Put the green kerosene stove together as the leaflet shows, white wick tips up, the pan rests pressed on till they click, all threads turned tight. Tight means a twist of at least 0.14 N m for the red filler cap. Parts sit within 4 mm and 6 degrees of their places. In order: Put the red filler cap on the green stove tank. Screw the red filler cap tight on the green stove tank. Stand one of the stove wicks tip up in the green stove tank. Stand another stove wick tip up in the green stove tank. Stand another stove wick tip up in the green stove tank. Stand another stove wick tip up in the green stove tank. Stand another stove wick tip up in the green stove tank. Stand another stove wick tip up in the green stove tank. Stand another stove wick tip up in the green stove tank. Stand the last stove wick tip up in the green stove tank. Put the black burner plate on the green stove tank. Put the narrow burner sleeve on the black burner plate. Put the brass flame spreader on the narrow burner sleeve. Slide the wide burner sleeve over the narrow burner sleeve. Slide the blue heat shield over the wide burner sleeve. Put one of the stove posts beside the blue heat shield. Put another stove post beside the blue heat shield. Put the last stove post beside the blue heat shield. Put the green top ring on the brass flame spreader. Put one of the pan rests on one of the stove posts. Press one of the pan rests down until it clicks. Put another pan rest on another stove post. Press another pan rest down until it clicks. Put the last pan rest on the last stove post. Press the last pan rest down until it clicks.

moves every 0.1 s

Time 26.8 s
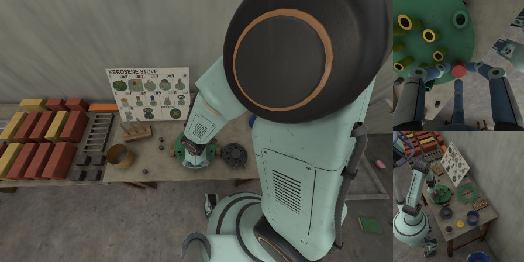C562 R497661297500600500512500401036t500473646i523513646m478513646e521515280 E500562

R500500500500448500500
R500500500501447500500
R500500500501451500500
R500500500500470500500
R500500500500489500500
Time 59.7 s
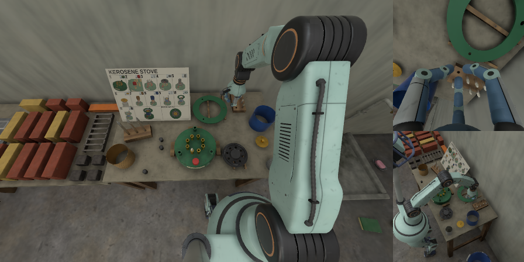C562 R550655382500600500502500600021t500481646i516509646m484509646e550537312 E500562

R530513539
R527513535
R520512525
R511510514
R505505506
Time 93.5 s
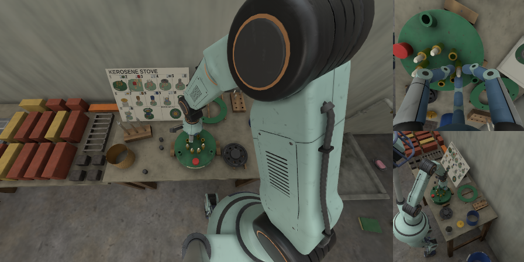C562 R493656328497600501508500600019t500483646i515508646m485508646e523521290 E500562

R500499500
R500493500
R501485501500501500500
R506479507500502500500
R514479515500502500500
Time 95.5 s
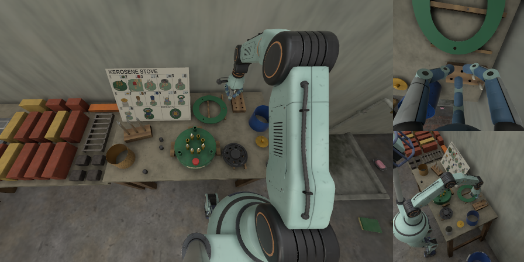C562 R550656393499600499538501593020t500482647i516509647m484509647e551547319 E500562

R532515536501504500500
R522514525501503499500
R512511514501502499500
R505505506
hold
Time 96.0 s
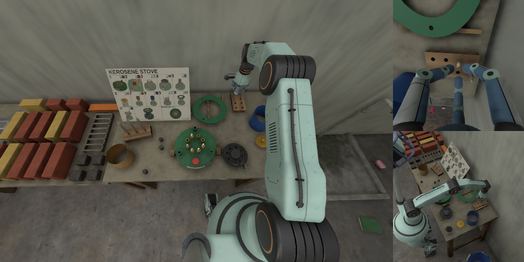C562 R561662404500600499542501591020t500482647i516509647m484509647e556563325 E500562

hold
hold
R499508500
R499515500t500505500i496498500m505497500
R499517500
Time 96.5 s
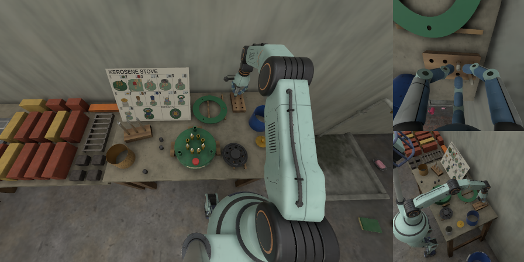C562 R561665404500600500542500591019t500483647i515508647m485509647e556565326 E500562

R500515500t500505500i496498500m505497500
R500510500t500505500i495498500m505497500
Rt500505500i496498500m505497500
R500500500t500505500i495497500m505497500
Rt500503498i496497497m504497497
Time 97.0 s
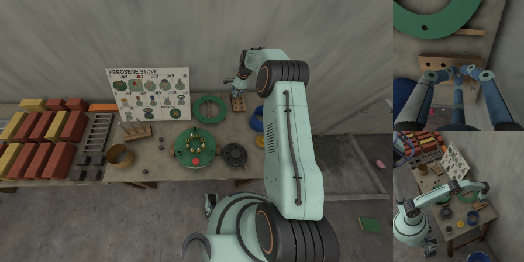C562 R561669405500600500542500591007t500489648i511506648m490506648e556567327 E500562

Rt500506496i491495494m509494494
Rt500510494i486492491m514492490
R500499500t500511494
R500493500
R499486499
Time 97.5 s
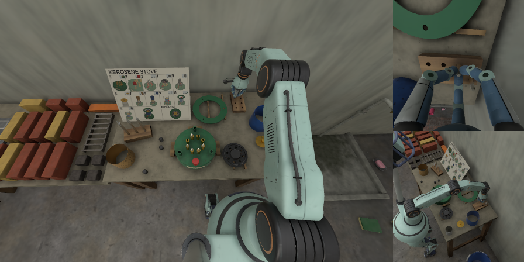C562 R561668404500600500542500591005t500490646i510505646m492505646e556567327 E500562

R498481498
R495480495500501500500
R487480486500502500500
R478480475500502500500
R471480467500502500500
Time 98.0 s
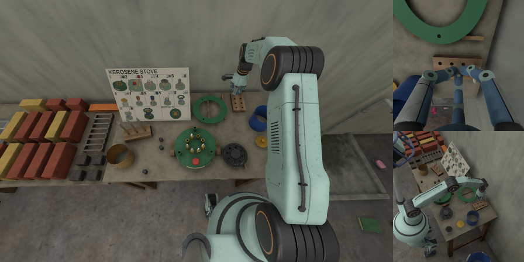C562 R555658399500600500544500590005t500490646i510505646m492505646e553553321 E500562

R467480463499502500500
R467481463499503500500
R466482462499503500500
R465483461499503500500
R465484462499503500500
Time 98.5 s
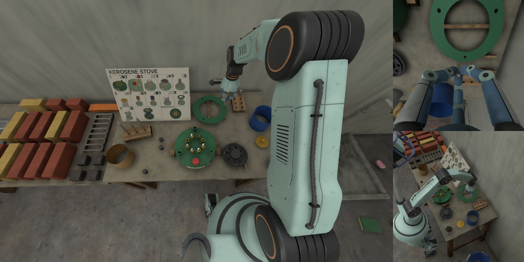C562 R537648378500600500548499587005t500490646i510505646m492505646e544533308 E500562

R466485462499503500500
R466486462499502501500
R465487461499503501500
R464488461499503500500
R464489461500503500500
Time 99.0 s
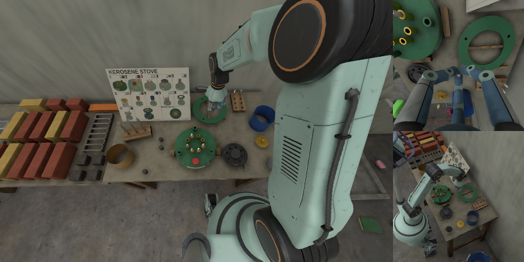C562 R518640357500600500553500585004t500490646i510505646m492505646e537520294 E500562

R465491461
R465492461499502501500
R465494460499503501500
R465498461499503500500
R464502461499503500500
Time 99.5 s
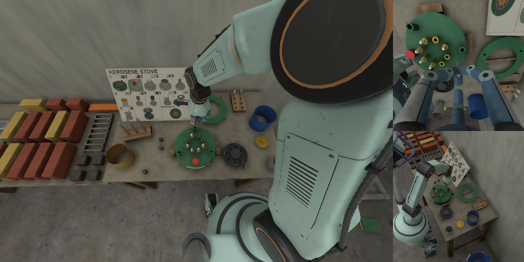C562 R501637338500600501557499582004t500490646i510505646m492505646e531513282 E500562

R467510465499503501500
R473517470499502501500
R483519481499502500500
R492516492
R498510498
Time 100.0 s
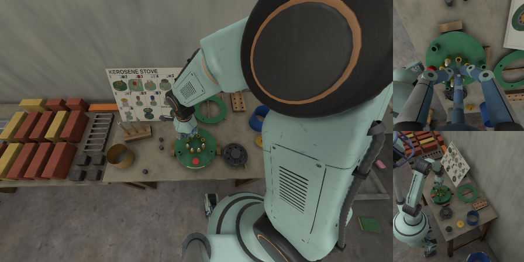C562 R487644323501600500560500580004t500490646i510505646m492505646e524515281 E500562

hold
R501500500
hold
R500500500501500501500
R501503500502500502500
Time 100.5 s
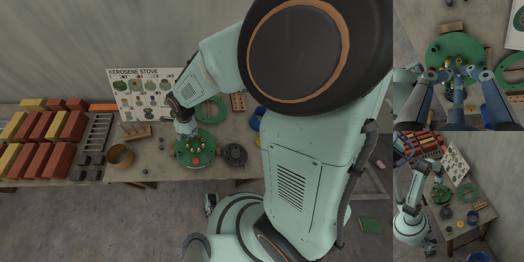C562 R487645323500600500560500580004t500490646i510505646m492505646e524515281 E500562

R502505500502500503500
R502507500
R501508500
R500506500501500500500
hold
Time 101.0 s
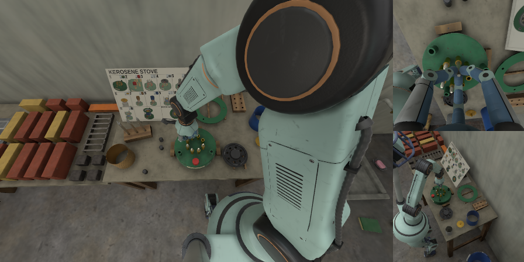C562 R487648323497600502560500580004t500490646i510505646m492505646e524516282 E500562

hold
hold
R500507500
R500514500
R500517501
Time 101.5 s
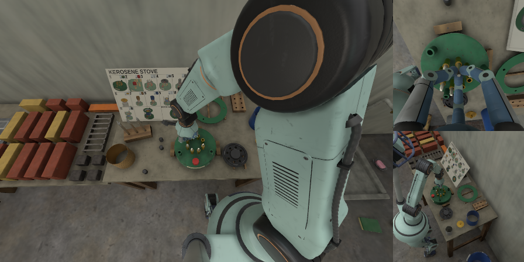C562 R487651322497600503560500580004t500490646i510505646m492505646e523517284 E500562

R500517501t500508496i490494494m510495494
R500511500t500503499i496498498m503498498
Rt500499500i501501500m499500500
R500501500t500497500i503502500m497501500
Rt500495500i504502500m496502500
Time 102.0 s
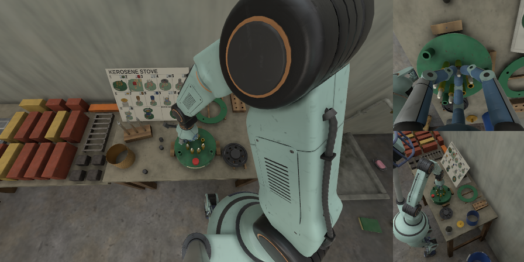C562 R487656323497600503560500580008t500488647i511507647m490506647e521519286 E500562

Rt500492500i506503500m493504500
Rt500494500i504502500m495503500
Rt500497500
R500499500
R500493500
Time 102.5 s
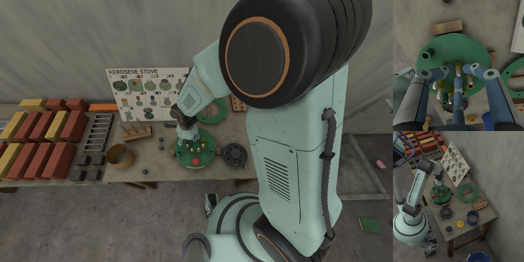C562 R487656323497600503560500580021t500481647i516509646m484509647e521519286 E500562

R501485501
R506478506
R513474514
R523479525499499499500
R532487535
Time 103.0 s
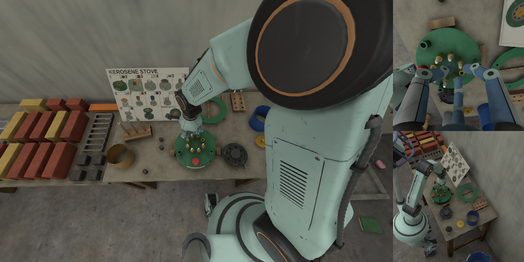C562 R491646327497600503560500580021t500481647i516509646m484509647e527515283 E500562

R536495540500499500500
R537499541500499500500
R537501541500499499500
R536502540
R536504540500499499500
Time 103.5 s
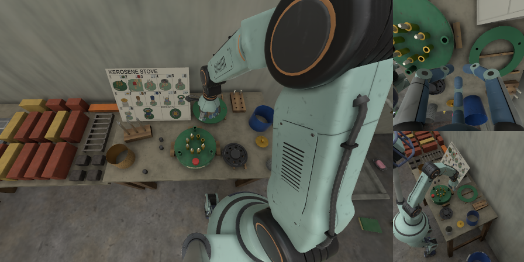C562 R513644351497600501559500581021t500481647i516509646m484509647e535519292 E500562

R537505540
R536506540501499499500
R536507540501499499500
R536508539500499499500
R536508540
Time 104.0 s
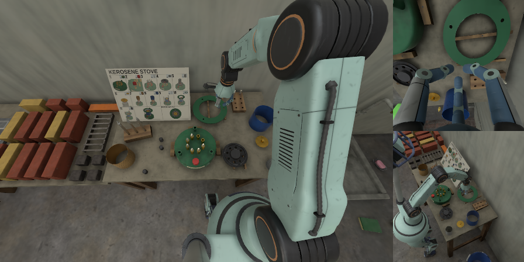C562 R533648372498600501557501582021t500481647i516509646m484509647e543529305 E500562

R536509540501499499500
R536509540
R536510540500499499500
R536511540
R536512540
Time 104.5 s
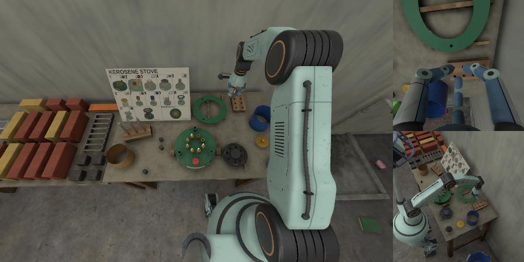C562 R553653394499600500556501583021t500481647i516509646m484509647e552547318 E500562

R535513540501499500500
R533514537501498499500
R531514535
R522512526
R513510515
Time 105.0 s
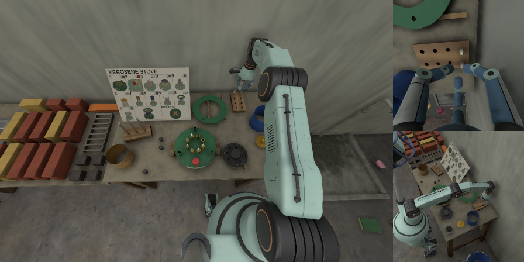C562 R569660412500600499554501584021t500481647i516509646m484509647e560576328 E500562

R506505507
hold
hold
hold
R500504500
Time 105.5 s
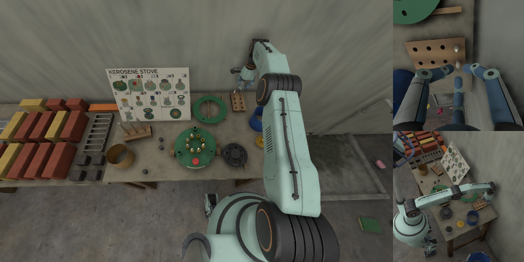C562 R571662414500600500554500584021t500481647i516509646m484509647e561580329 E500562

R500508500
R500513500
R499515500t500505500i496498500m504498500
R499513500
R500510500t500505500i496498500m504498500
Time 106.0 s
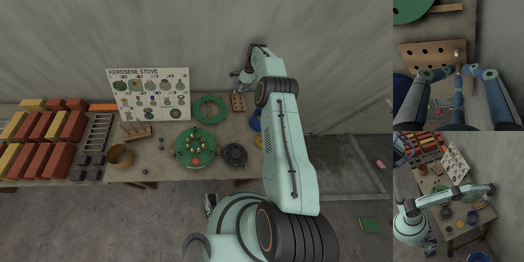C562 R571668414500600500554500584015t500485647i514508647m486508647e561584330 E500562

Rt500505500i496498500m505498500
Rt500505500i496498500m504498500
R500500500t500505500i496498500m505497500
Rt500501500i499500500m501499500
Rt500504497i494497496m506496496
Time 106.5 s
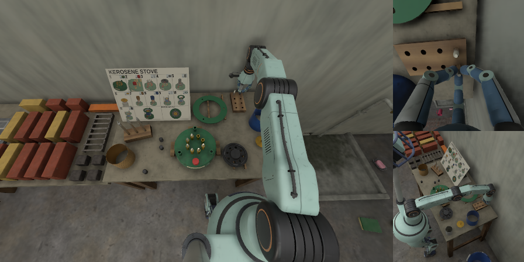C562 R571669414500600501554499584007t500490647i511506647m490506648e561585330 E500562

Rt500508495i489494493m511493493
R500499500t500511494i486492491m514492491
R500492500
R500485499
R498482497
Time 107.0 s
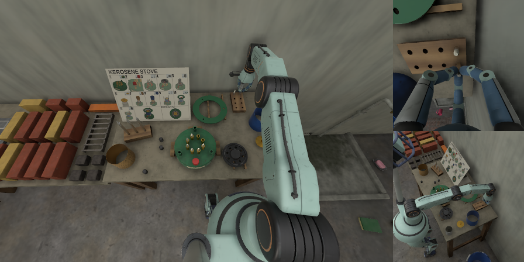C562 R571666414500600500554499584005t500491646i509506646m491505646e561582329 E500562

R494481493
R484482482
R475484470
R469485462
R467486458499500500500
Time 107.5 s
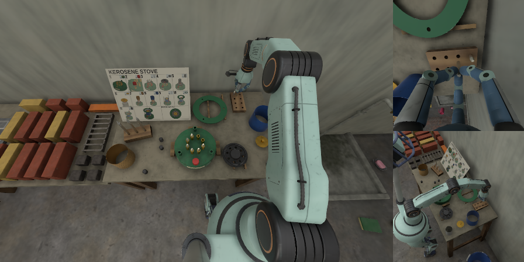C562 R563658404500600501554499584005t500491646i509506646m491505646e556556323 E500562

R465488457
R465489457
R465490457
R465490457
R466491457
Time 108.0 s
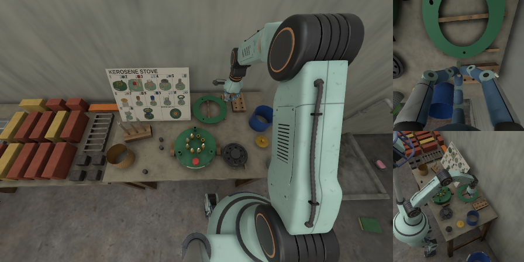C562 R542651379500600501554499584005t500491646i509506646m491505646e546534310 E500562

R465491457
R465492458
R465492458i488492493
R464492457
R465493457
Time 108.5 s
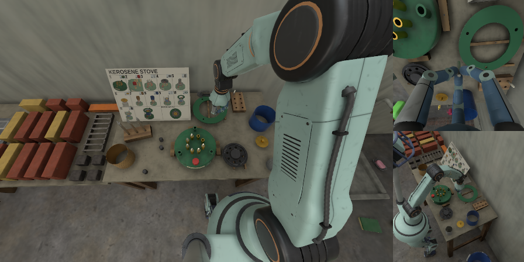C562 R523646356500600501554499584005t500491646i510505646m491505646e538521296 E500562

R465494457
R466495458
R466496459
R469498462
R478502473
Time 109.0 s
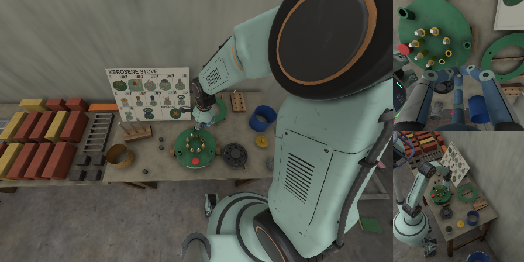C562 R506644335500600501554499584005t500491646i510505646m491505646e532514284 E500562

R486504483
R494503493
hold
hold
hold
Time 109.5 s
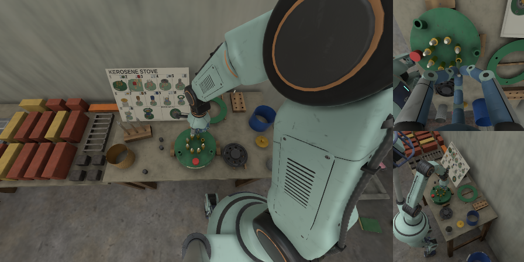C562 R501645329500600500554500584005t500491646i510505646m491505646e530514282 E500562

R500504500501500501500
R500507500502500501500
R501509500502500500500
R501508500
R500505500
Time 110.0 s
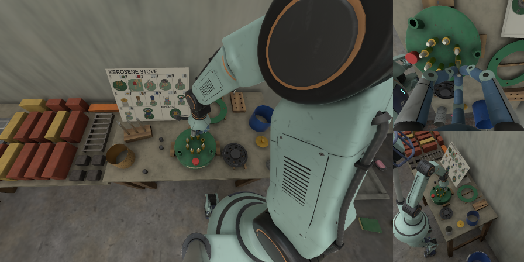C562 R501648329500600503554498584005t500491646i510505646m491505646e530515284 E500562

Rm514494492
hold
hold
R500507500
R500514500
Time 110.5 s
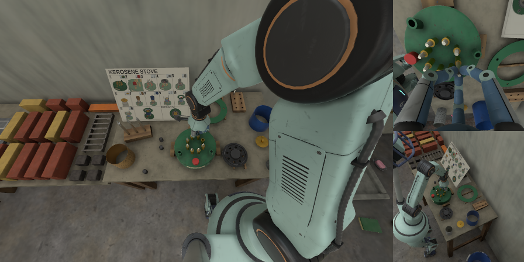C562 R501650329499600503554498584005t500491646i510505646m491506646e529516285 E500562

R500518500
R500517500t500507496i490494494m510494494
R500511500t500502499i497498498m504498498
R500504500t500499500i501501500m499501500
Rt500497500i503502500m497502500
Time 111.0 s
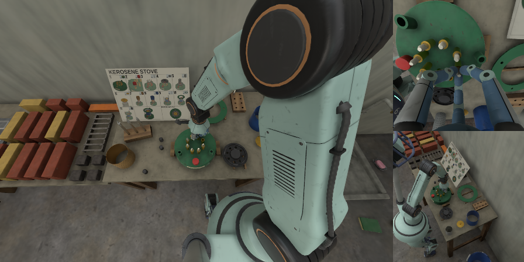C562 R501656329499600503554498584006t500490646i510506646m491506646e527519289 E500562

Rt500495500i504502500m496503500
Rt500492500i506504500m493504500
Rt500494500i504502500m495502500
hold
hold
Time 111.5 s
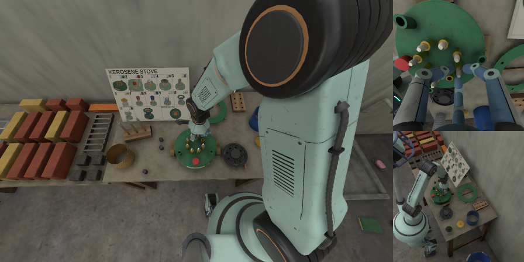C562 R501656329499600503554498584021t500482646i516509646m484509646e527519289 E500562

R500494500
R501486501
R504478505
R509474513
R517478525500499500500
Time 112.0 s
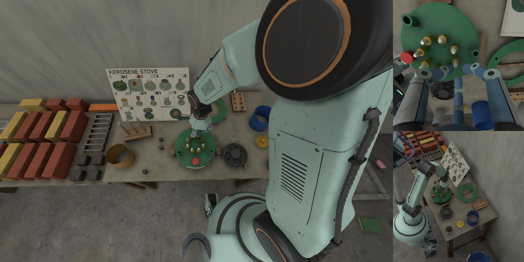C562 R502649330499600503554498584021t500481646i516509646m484509646e530515285 E500562

R525486536
R529494542499499500500
R529499543
R530502543500499499500
R530503542
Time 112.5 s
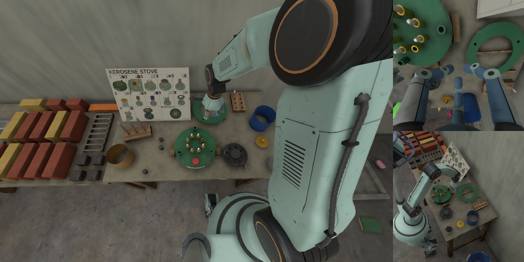C562 R518644353499600501553499585021t500481646i516509646m484509646e537520293 E500562

R530505542500499500500
R530507542500499500500
R529508542
R528508542501499499500
R529509542
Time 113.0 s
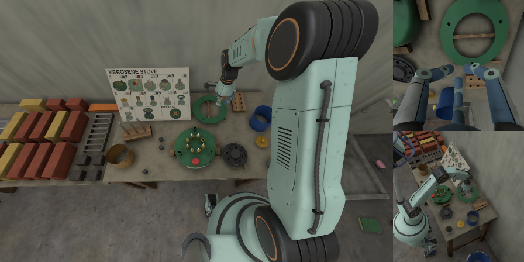C562 R534648376499600501551500586021t500481646i516509646m484509646e543531307 E500562

R530510542500499500500
R529511542500499500500
R529512541
R529513541500499499500
R528513540
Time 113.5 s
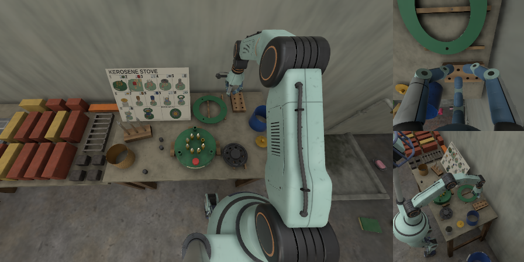C562 R550654398500600499550501587021t500481646i516509646m484509646e550551321 E500562

R526515539501499500500
R523515535501499500500
R517513525
R510510515
R504505507
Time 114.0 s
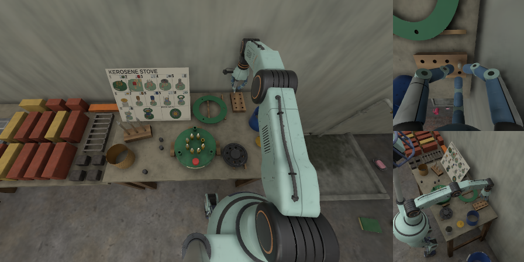C562 R560662413500600499549501587021t500481646i516509646m484509646e556578329 E500562

hold
hold
hold
hold
R500507500500499500500
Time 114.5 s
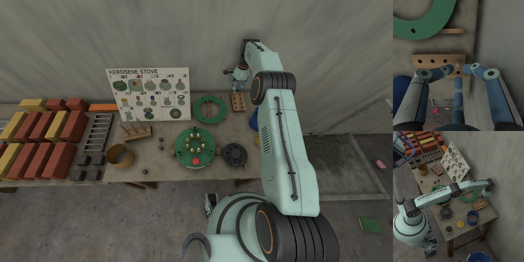C562 R561662414500600500549500587021t500481646i516509646m484509646e556579329 E500562

R501514500t500504500i497498500m504498500
R501517500
R500516500t500504500i496498500
R500510500t500504500i496498500m504498500
Rt500504500i496498500m504498500
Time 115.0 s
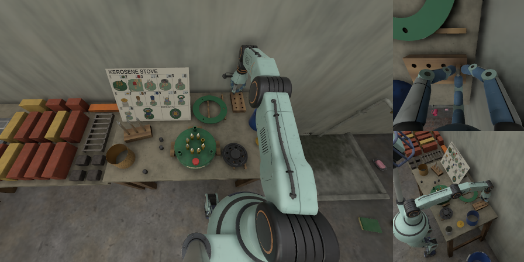C562 R561669414500600500548500588012t500486646i513507646m488507646e556583330 E500562

R500500500t500504500i496498500m504498500
Rt500504500i496498500m504497500
Rt500501500i498499499m502498499
Rt500505497i493496495m507496495
R500499500t500509494i488493492m512493491
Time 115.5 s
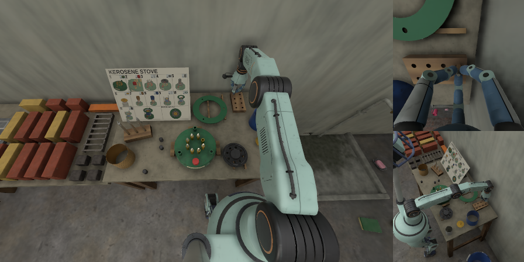C562 R561669414500600500548500588006t500489647i510505646m491505647e556583330 E500562

R500493500t500510494i487493492m513493491
R500486499m512493493
R499482497
R496481494500501500500
R489483482500502500500
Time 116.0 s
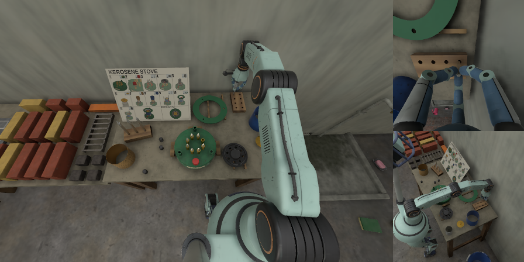C562 R560662412500600500549500587005t500490646i509505646m491505646e555575329 E500562

R481484469500504499500
R476485460500505499500
R473486456500505500500
R473487453499505501500
R473489453499505501500
